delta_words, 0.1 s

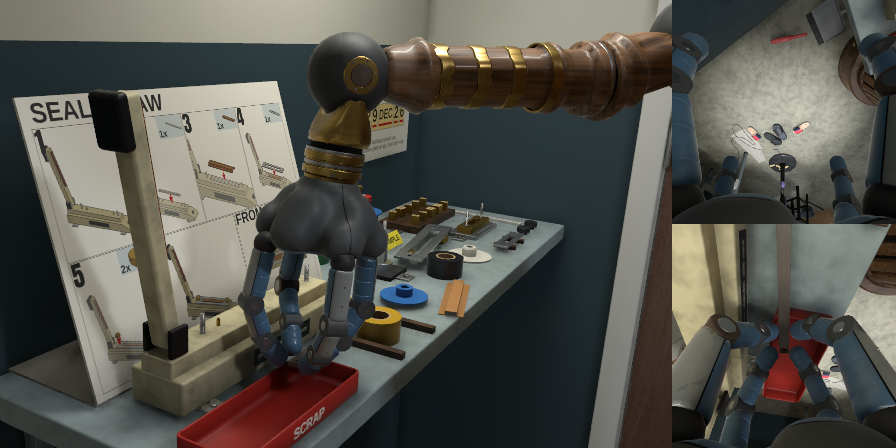R -22 321 675, -13 99 -10, 41 -4 -91, 26, tips 0 -22 178, 23 0 179, 0 23 179, -24 0 179. L -304 79 394, 0 100 0, 30 0 95, 195, tips 0 110 179, 110 0 179, 0 -110 179, -110 0 179. Base. Camera 365, 1 26 96, 100 -5 0

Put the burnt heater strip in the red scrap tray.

R down 3 tipaway 0 close 8t500504501i495500500m500495500r505500500 L left 1 down 1 tipaway 0 B500500500
